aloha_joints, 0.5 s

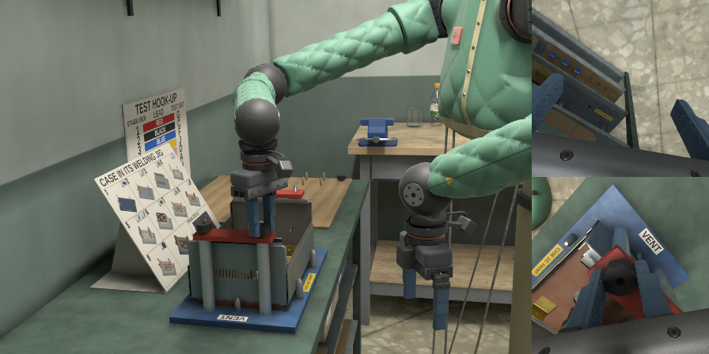R joints 71 5 -88 87 71 -90 136, 696 247 199, 0 0 -100, 80 60 0, 31. L joints 84 83 -123 129 62 -62 54, 454 456 102, 0 0 -100, 0 100 0, 110. Torso joints 910. Base. Camera 871 1358 583, -16 -96 -24, -98 18 -4
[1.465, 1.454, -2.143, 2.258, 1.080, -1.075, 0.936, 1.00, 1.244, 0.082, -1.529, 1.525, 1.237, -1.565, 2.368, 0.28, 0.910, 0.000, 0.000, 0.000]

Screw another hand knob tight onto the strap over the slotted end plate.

[1.465, 1.454, -2.143, 2.258, 1.081, -1.075, 0.936, 1.00, 1.243, 0.082, -1.528, 1.523, 1.237, -1.566, 2.378, 0.40, 0.910, 0.000, 0.000, 0.000]
